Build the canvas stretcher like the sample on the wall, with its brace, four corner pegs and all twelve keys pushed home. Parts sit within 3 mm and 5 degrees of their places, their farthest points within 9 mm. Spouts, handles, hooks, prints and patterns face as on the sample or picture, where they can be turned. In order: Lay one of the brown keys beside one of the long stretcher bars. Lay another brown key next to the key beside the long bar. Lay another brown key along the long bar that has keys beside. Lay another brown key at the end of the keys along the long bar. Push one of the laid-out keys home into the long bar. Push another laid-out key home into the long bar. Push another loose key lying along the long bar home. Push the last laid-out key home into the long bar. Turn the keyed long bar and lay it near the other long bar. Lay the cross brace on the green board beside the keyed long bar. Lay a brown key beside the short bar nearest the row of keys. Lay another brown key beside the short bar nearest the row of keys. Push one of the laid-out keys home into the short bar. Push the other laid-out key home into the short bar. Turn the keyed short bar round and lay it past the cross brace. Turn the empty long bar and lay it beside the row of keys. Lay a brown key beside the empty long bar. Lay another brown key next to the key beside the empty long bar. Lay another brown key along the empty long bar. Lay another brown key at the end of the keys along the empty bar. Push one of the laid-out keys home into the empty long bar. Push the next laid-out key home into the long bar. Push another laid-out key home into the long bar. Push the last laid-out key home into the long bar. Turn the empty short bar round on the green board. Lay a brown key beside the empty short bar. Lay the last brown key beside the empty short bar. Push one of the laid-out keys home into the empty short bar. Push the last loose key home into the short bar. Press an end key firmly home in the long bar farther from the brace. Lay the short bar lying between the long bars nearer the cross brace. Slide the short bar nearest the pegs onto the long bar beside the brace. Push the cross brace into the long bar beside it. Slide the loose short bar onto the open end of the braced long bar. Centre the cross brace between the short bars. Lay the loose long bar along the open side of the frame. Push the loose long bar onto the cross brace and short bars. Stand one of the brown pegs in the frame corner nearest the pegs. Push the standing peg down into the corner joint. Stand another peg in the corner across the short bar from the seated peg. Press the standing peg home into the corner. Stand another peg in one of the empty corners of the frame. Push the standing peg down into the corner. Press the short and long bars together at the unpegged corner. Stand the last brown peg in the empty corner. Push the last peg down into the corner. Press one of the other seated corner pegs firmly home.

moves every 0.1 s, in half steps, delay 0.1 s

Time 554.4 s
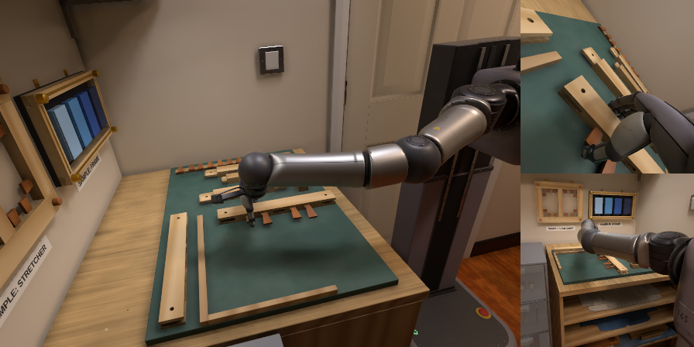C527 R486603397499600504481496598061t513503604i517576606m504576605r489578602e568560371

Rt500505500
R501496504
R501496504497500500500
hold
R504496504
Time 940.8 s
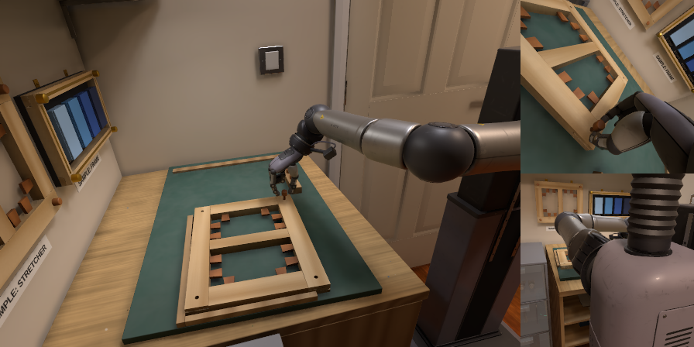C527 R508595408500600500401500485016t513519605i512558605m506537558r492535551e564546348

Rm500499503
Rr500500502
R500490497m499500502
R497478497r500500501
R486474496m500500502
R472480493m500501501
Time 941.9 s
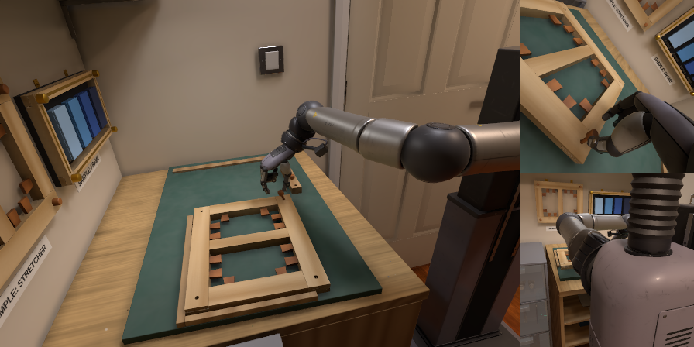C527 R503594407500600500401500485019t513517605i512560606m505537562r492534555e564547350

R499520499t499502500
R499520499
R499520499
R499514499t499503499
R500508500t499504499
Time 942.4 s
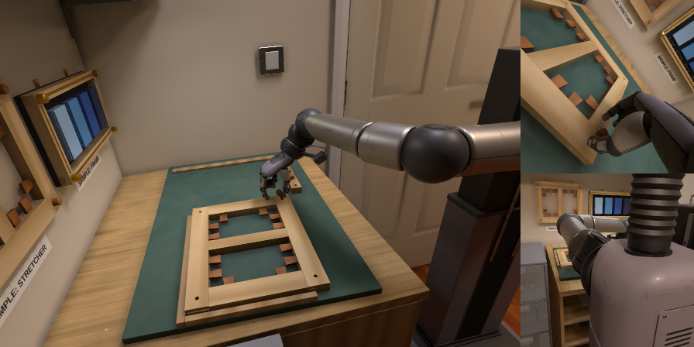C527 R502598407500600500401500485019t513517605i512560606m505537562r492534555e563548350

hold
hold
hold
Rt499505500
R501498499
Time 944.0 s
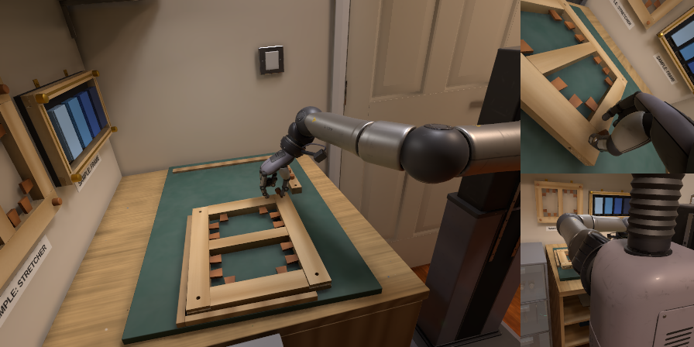C527 R502596407500600500401500485017t513520604i512560605m505537562r492534555e563547350

Rt499479500i504521500m498518535
Rt500476498i503522498m498546537
Rt500482497i506516497m501546523
Ri504508498m502535507
Rm502516500
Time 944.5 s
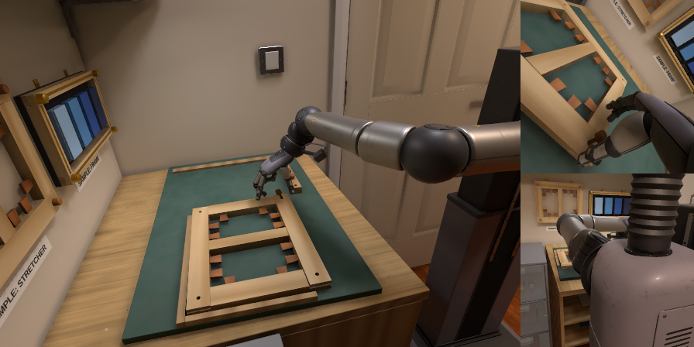C527 R502596407500600500401500485080t513491604i518588605m504579605r492534555e563547350

hold
R503496500
R501482504499500501500
R499468514496500501500t500504501i500496500m500495500
R496468531486500499500t500505501i500495500
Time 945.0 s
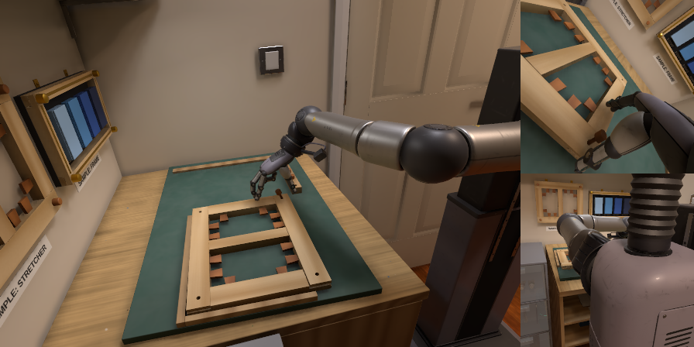C527 R502595407500600500401500485081t512489603i520587605m505589605r492534555e563548351

R493480549473500497500t500507501i500496500m500495500
R493496555468500494500t500507500i501500499m500495500
R495510551468500494500t500506500i501503498m500495500
R498522537t500505500i501503498m500495500
R500532524489500499500t500506500i500508498m500495500
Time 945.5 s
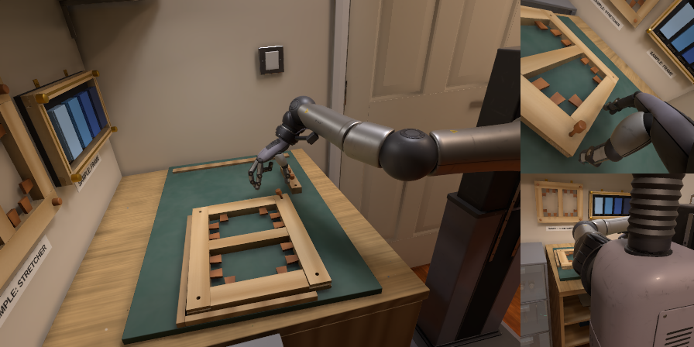C527 R500593416503598483401500485068t513500604i520579607m505581605r492534555e561556368

R502538511t500506500m500495500
R501542504t500506500m500495500
R503542500t500505500m500495500
R501538499t500505500m500495500
R503524492t500505500m500495500
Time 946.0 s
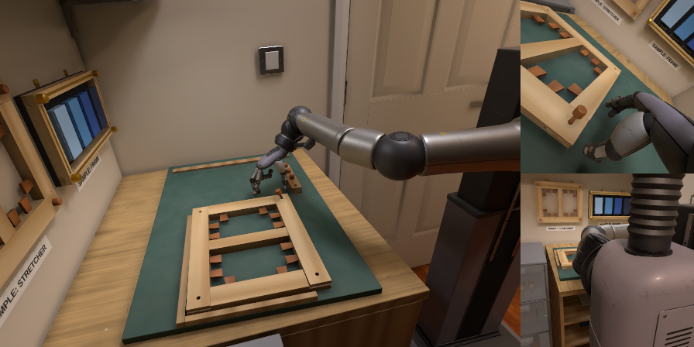C527 R500600418503598479401500485061t513507604i520587605m505574605r492534555e561558371

R504512486t500504500m500495500
R505502482t500504500m500495500
R507500481t500503500m500495500
R507500481t500503500m500495500
R505500479t500503500m500495500
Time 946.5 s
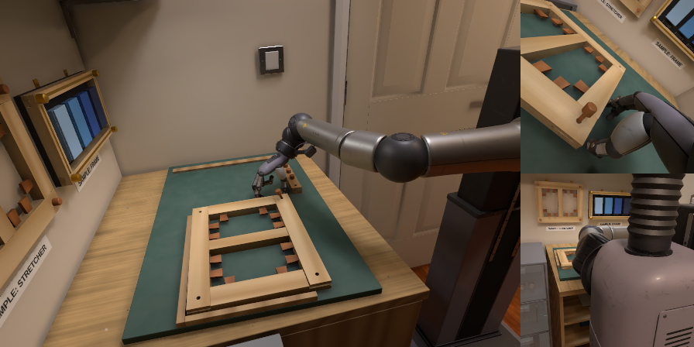C527 R501603416503598480401500485051t513513604i519587605m505566605r492534555e561558368

R504498480m500496500
R504498480t500503500m500496500
Rm500496500
Rt500502500m500496500
Rt500502500m500496500
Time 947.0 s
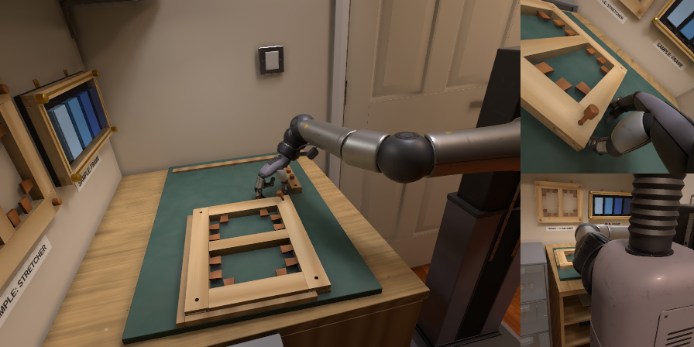C527 R501603413502598480401500486043t513517604i517587605m505559605r492534555e561556365

Rt500503500m500496500
R499500499m500496500
R498500507t500503500m500496500
R498498513m500496500
R499498517t500503500m500496501
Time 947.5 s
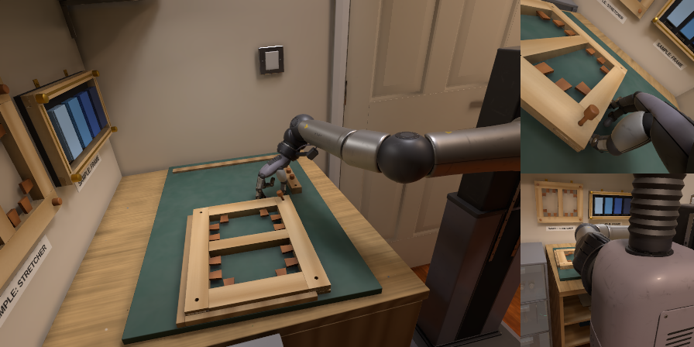C527 R501603414503598480401500486037t513520604i517586605m505553605r492534555e561556365

R499498514m500496501
Rt500503500m500496500
Rt500503500m500495500
Rt500503500m500495500
Rm500495500
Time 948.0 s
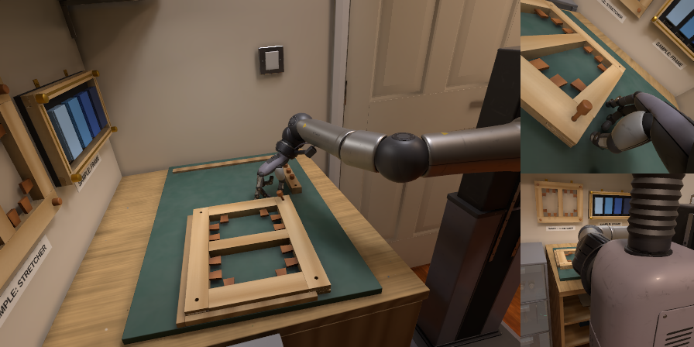C527 R501603416503598480401500485029t513524604i520587605m505546605r492534555e561558369

Rt500502500
Rt500503500
Rt500503500
Rt500503500
Rt500503500
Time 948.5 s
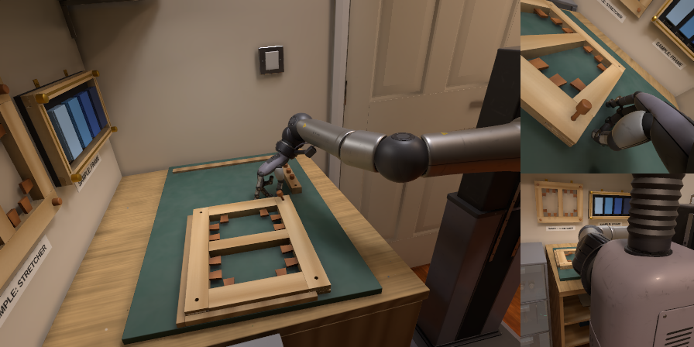C527 R501603416503598480401500485024t513528604i520587605m505542605r492534555e561558369

Rt500503500
Rt499503500
Rt499503500
Rt500504500
Rt500504500
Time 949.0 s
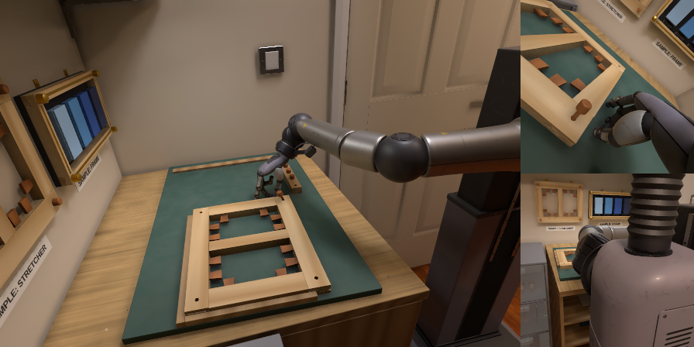C527 R501603416503598480401500485019t512532605i520587605m505542605r492534555e561558369

Rt500504500
Rt502515493i500491502m499492496r500500499
Rt505532480i499479503m498484490r500500498
Rt505533477i499478502m499482488r500500497
Rt501514491i500490501m500492495
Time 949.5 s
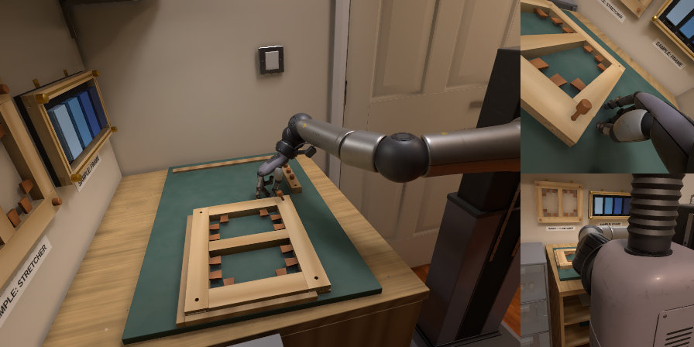C527 R501603416503598480401500485000t516555595i519572608m504532599r492534554e561558369

Rt496476514i501512497m501513508r500500502
Rt496476514i501511497
Rt497480511
Ri500499499
Rt498495502i500495500
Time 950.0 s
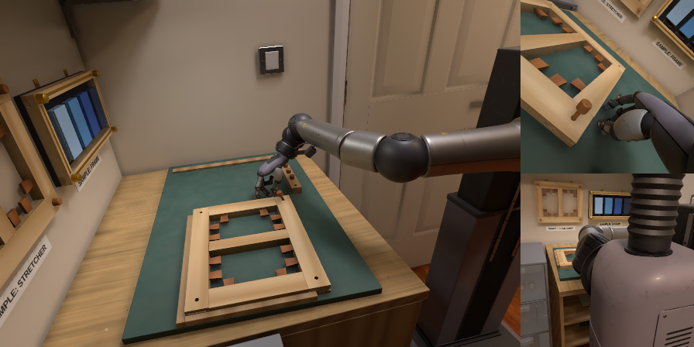C527 R501603416503598479401500485004t515542603i520578605m505539604r492534555e561558369

Ri500494500
R501496501i500494500
R501490504i500495500
R501478504i500495500
R503466503i500495500
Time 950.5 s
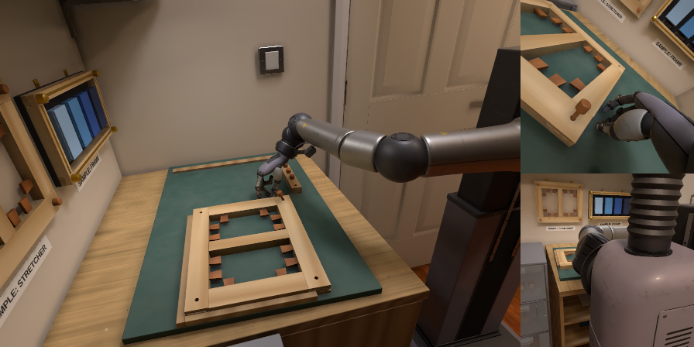C527 R500603417503598480401500485002t515540604i520570605m505540604r492534555e561558369

R503460500i500495500
R504462499i500495500
R503472497i500495500
Ri500495500
Ri500495500
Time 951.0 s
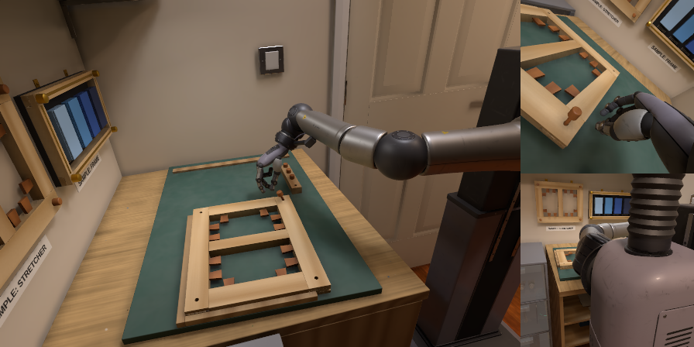C527 R501596417503598480401500485000t515540604i520562605m505540604r492534555e561557369

Ri500495500
Ri500495500
Ri500495500
Rt498496501i500499500
Rt497486503i499509502m500497495
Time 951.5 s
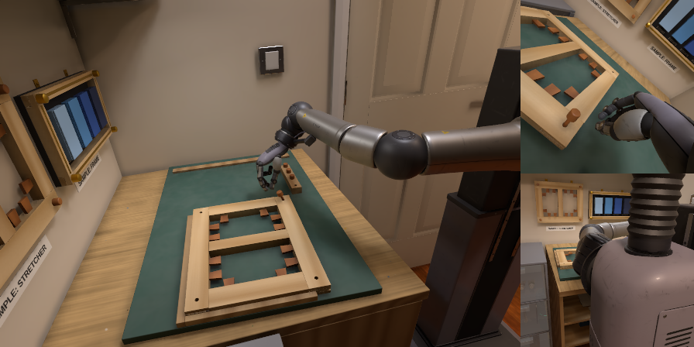C527 R501596417503598480401500485000t515540604i520555605m505540604r492534555e561557369

Rt498472504i498519502m499492480
Rt497458500i496528499m499494467
Rt499463497i494524497m500501467
Rt500475496i495515497m501504482
Ri497506498m501503494
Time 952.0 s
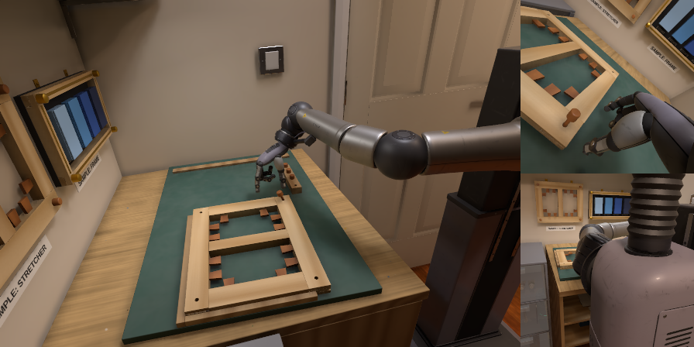C527 R501596417503598480401500485049t512498605i515585605m504534567r492534555e561557369

Ri499502499m501502497
Rt500498499
R504486496
R509468489
R518460475510500502500t500512501i500491500
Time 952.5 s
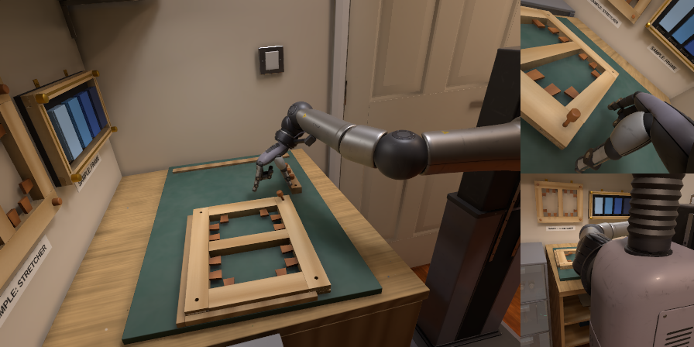C527 R501595417503598479401500485059t513490603i513586605m505537563r492534555e561556369

R531468456525500504500t500517501i500487500
R540482445532500506500t500515501i500488500
R540494445531500504500t500513500i500489500
R533500459524500503500t500509500i500490500
Rt501514499i501486499m500500499r500500499
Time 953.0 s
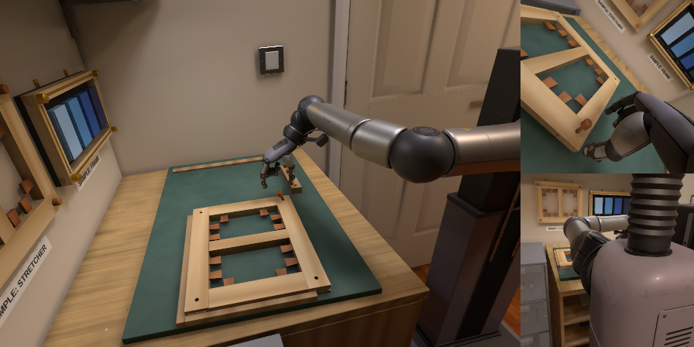C527 R505591410500600494401499485034t513507604i513572605m505537563r492534555e562549353

R510502491t500502500i500498500m500500499r500500501
Rt500502500i500498500m500499500
Rt500508499i500490499m500500499r500499500
Rt502527492i503471491m500500498r500500497
Rt500506499i500495499m500501500r500500499
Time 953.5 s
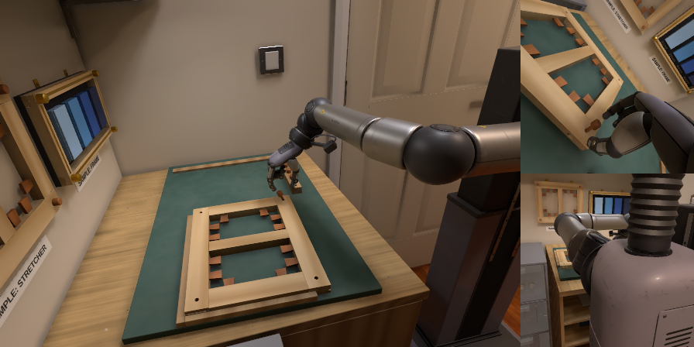C527 R508591407499600500401499485013t513520604i513556605m505536561r492534555e564547348

Rt499492502i499511502r500500501
Rt499485504m500500502
hold
hold
hold
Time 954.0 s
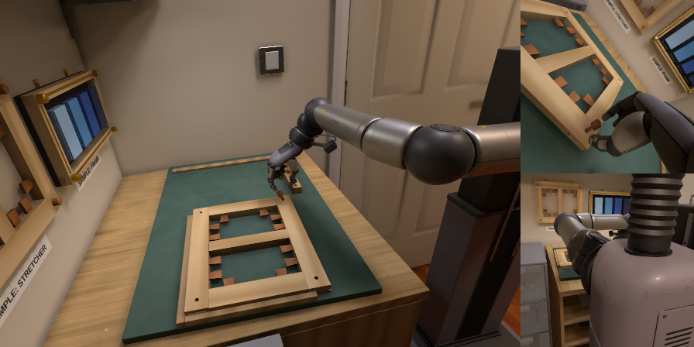C527 R508591407500600500401499485019t513518605i513561605m505537563r492534556e564547348

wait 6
R497502497t500504500i500499500
R492504497t500508498i500494499m500500498r500500499
R489508497t500503500i500499500m500500499r500501500
R489510497t500505499i500495499m500500499r500500499
R494512497501500499500t500497501i500501501m500500501r500500501
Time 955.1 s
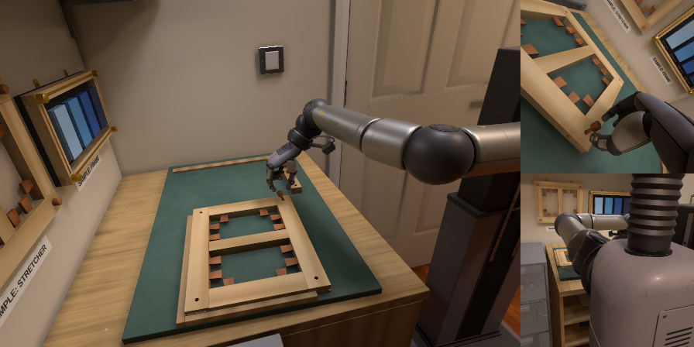C527 R506592407500600500401500485012t513522604i513558605m505537561r492534555e564547348

R499512499
R501508499
R501504499
hold
Rt500506500i500495500
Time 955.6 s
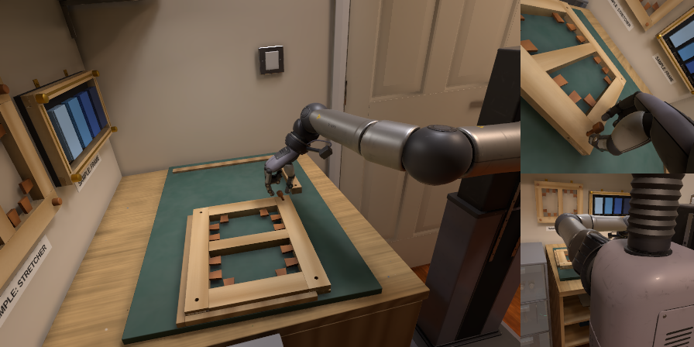C527 R506594407500600500401500485015t513520605i513559606m505536562r492534556e564547349

Ri500494500
Rt500506500i500493500
Rt500506500i500493500
Rt500505500i501493500
Rt500501499i500496499
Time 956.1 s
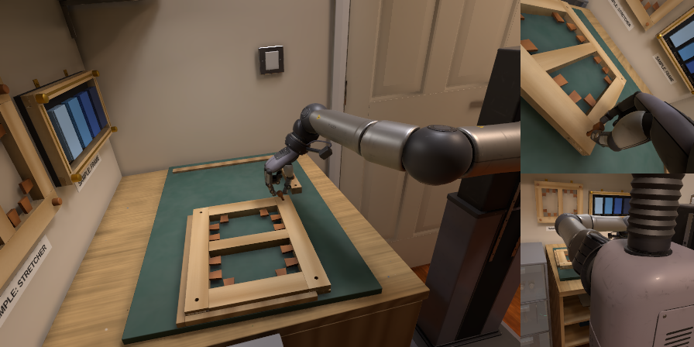C527 R505594407500600500401500485005t513527605i513552606m505536562r492534556e564547348

Rt500505498i501492497m500500499r500500499
Rt501510497i502488496m500500497r500500497
Rt501511497i502489496
R507496499t501512496i502489496m500500497
R510496499m500500497r500500498
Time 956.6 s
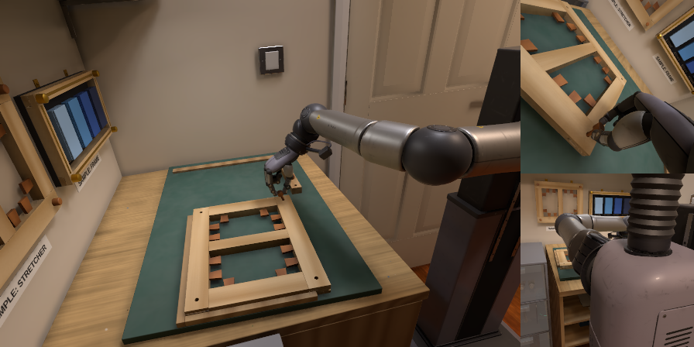C527 R505595407500600500401500485004t513527605i513550606m505537560r492534554e564547348

R511496501t501511497r500500498
R514496501m500500497r500500498
hold
Rm500500498r500500498
Rm500500498r500500498
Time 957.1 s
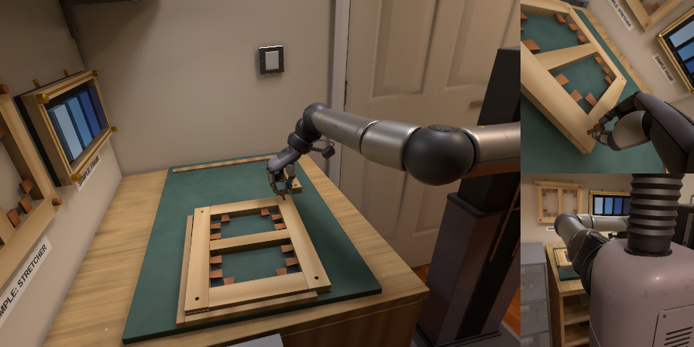C527 R507594407500600500401500485003t513528604i513550605m505537556r492534551e564547348

hold
Rm500501498r500501498
hold
Rt501505499i501495499
Rt500501500i500500501m500499501r500499501
Rt500499500i500501500
Rt500497499i499502499
Rt500496500i499503499
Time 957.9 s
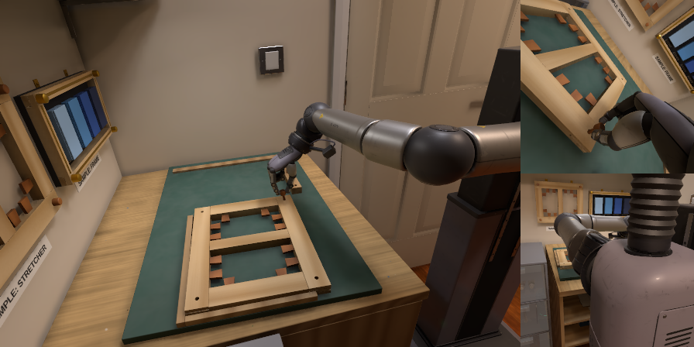C527 R507594407500600500401500485005t512527605i514552606m505537554r492534549e564547348

Rt500492500i499508500m500500502r500500502
Ri500508500m500500504r500500504
Ri500505500m500500503r500500504
Rm500500505r500500504
Rm500500505
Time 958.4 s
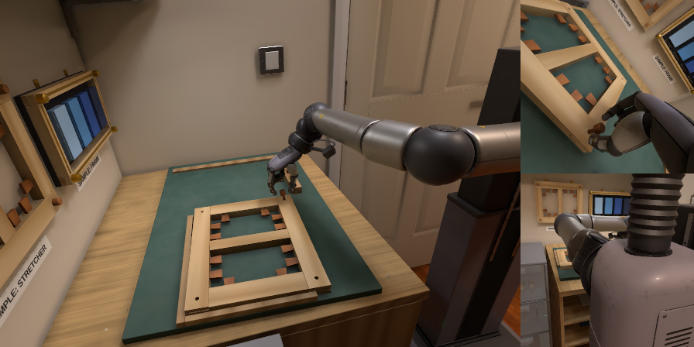C527 R507594407500600500401500485017t512519605i513560605m505536558r492533553e564547348

R501492499
R499478499r500500501
R489474497
R475478496
R471492494
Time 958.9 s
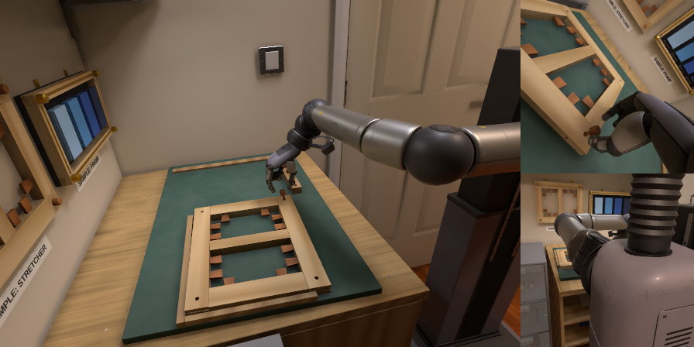C527 R506592407500600500401500485017t512518605i513560605m506537562r492533555e564547348

R475504496
R486510496
R494514497
R499520496
R500526497
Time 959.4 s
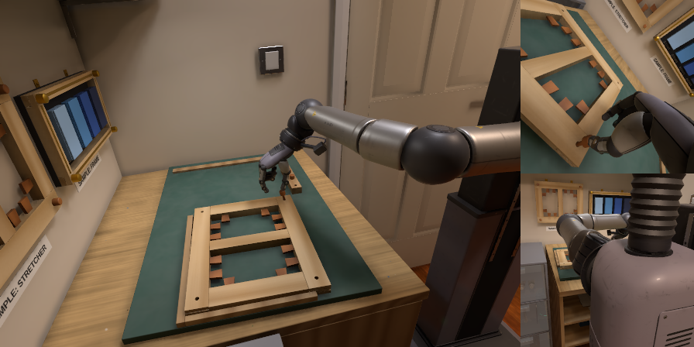C527 R502592406500600501401500485018t512518604i513560605m506537562r492533555e563548350

R499530499t501501500
R499534499t502502500
R496534498
R496536498t503505500
R494530497t503507500
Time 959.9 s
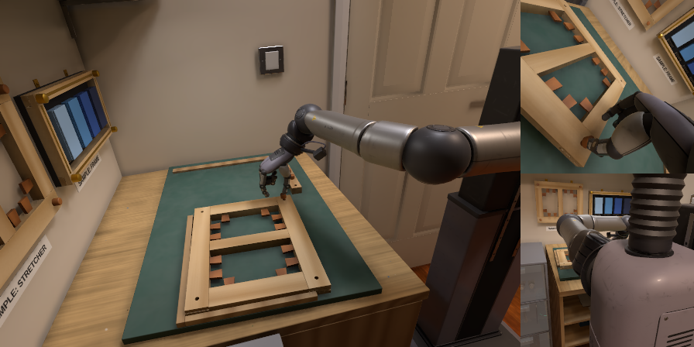C527 R502595406501600501401501485023t512513605i513560605m506537562r492533555e563548350

Rt503509500
Rt502511500
Rt502512499
Rt502513499
Rt503514499
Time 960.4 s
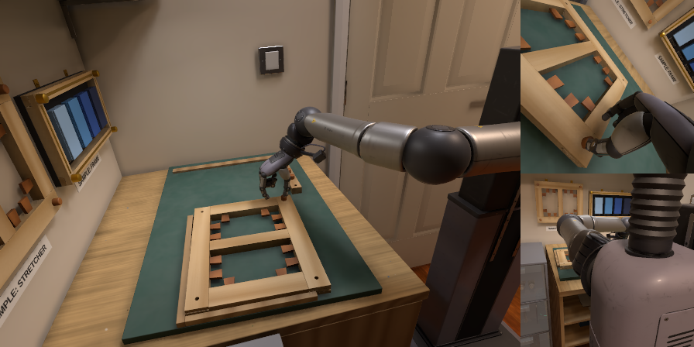C527 R502596406501600501401501485023t512513605i513560605m506537562r492533555e563548350

R496514498t503515498
R499504499t503516498
R501492499t503517498
R501484499t502516498
R502480496
R502482496t502513497
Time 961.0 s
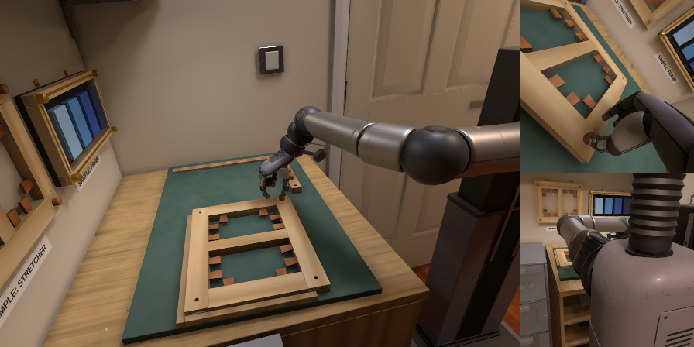C527 R502595407501600500401501485013t514522605i513560605m506537562r492533555e563548350

Rt499497500
Rt498490501
Rt498489502
hold
hold
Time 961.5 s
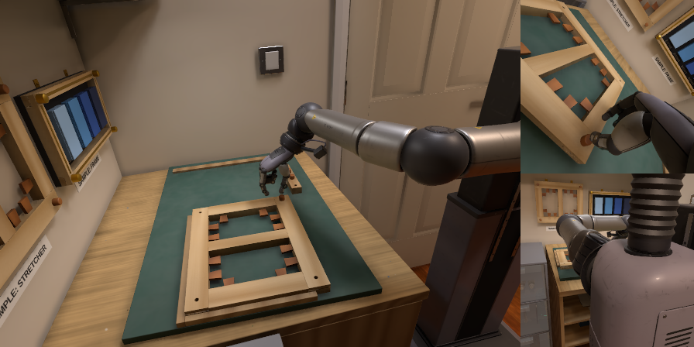C527 R502594406500600500401500485014t513521604i513560605m506537562r492533555e563548349

B496498500
B486491500
B474482499
B465475499
B463475499
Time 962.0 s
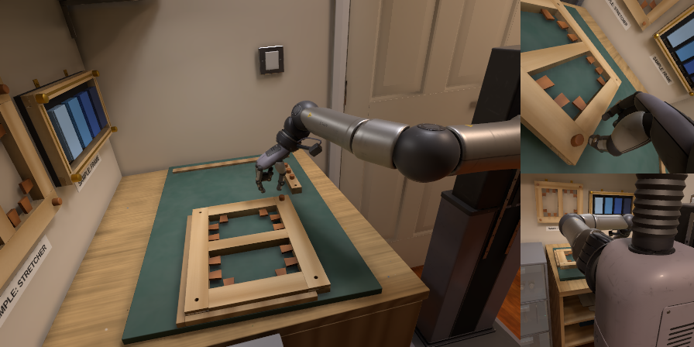C527 R496593412500600501401500485017t513519605i513560605m506537562r492533555e555548358

B470479499
B483488499
hold
hold
hold
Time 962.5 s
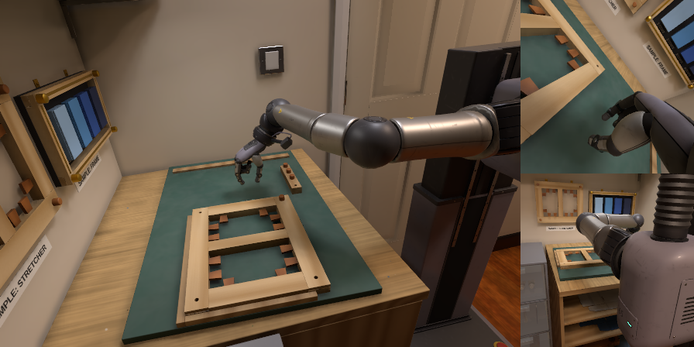C527 R486594423500600500401500485017t513519605i513560605m506537562r492533555e548548365

hold
hold
hold
hold
hold
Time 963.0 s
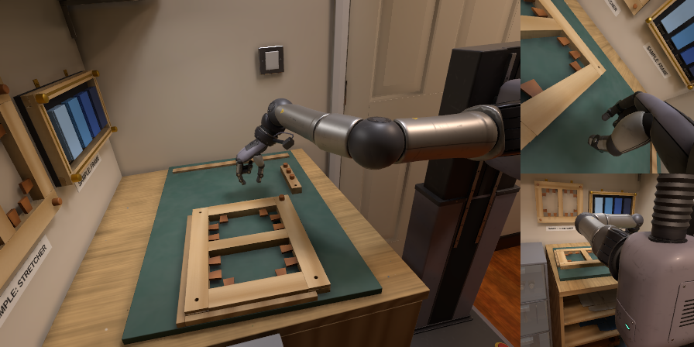C527 R487594423500600500401500485017t513519605i513560605m506537562r492533555e548548366

hold
hold
R521498508t500505499i500497499
R544498516t501511498i501491498m500500499r500500499
R575500532t500505499i500496499m499500500r500501500
R597500542500498500500t501510497i501491498m500500499r500501498
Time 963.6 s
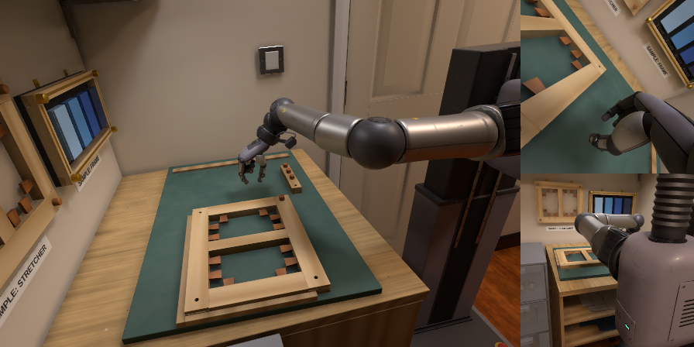C527 R490594424500600500401500485008t513525604i513555604m505537562r492534555e548548365

R612502550t499495501i499503501m500500501r500500501
R612502550
R596500540500498500500
R574500531
R546498518
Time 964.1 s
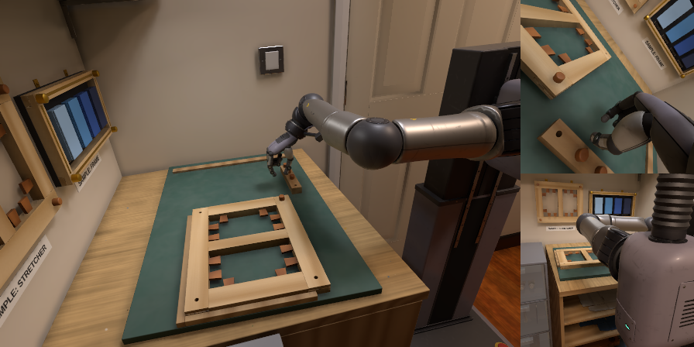C527 R509594433500600500401500485012t512522604i513556605m505536562r492534556e547549367

hold
hold
hold
hold
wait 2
R507508496
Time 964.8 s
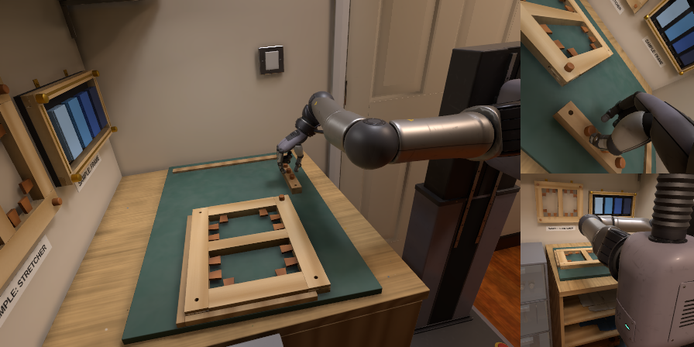C527 R515594435500600500401500484013t512521605i513557605m505537562r492534556e547550369

R512516495
R510522496
R509522498
R504516499
hold
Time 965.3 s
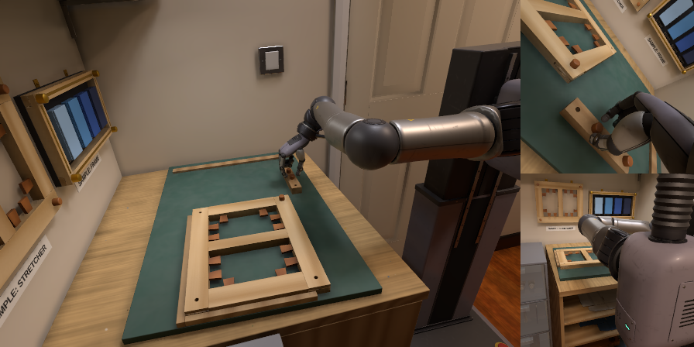C527 R516598435500600500401500484013t512521605i513557605m505537562r492534556e547550369

hold
Rt500505500i500497500
Rt500506500i500496500
Rt500506500i500496500
Rt500505500i500496500
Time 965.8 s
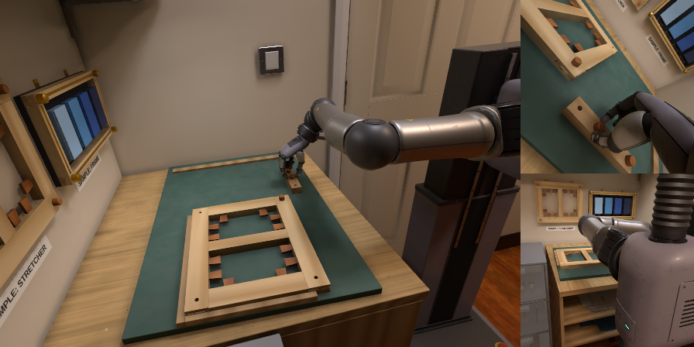C527 R516599435500600500401500484006t512526605i513554605m505537562r492534556e547550369

Rt500505500i500496500
Rt500501500i500499500
Rt501504498i501495498m500500499r500500499
Rt501507497i501493497m500500497r500500498
Rr500500497
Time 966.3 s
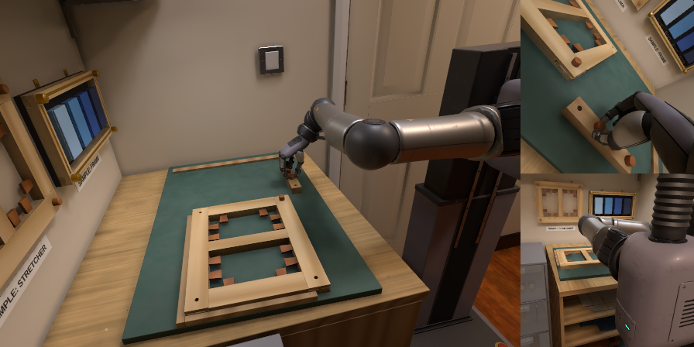C527 R516599435500600500401500484004t512528604i513553605m505537562r492534555e547550369

Ri501493498m500500497
Ri501492498m500500497r500500498
Rt500503499i501495499r500500498
Rt500502500i501496499m500500498r500500498
Rr500501498
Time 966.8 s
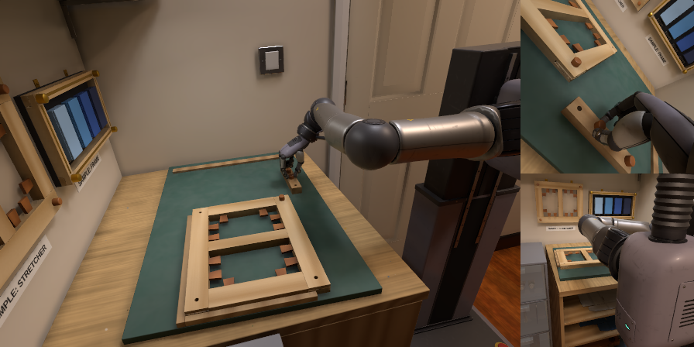C527 R516599435500600500401500484003t513529604i513553605m506537557r492534551e547550369

hold
R501490499t500504499i500495499
R501476499t501505498i501494498m500500499
R496460496499502501500t501504499i501495499
R488448489499508501500t500503499i500496499
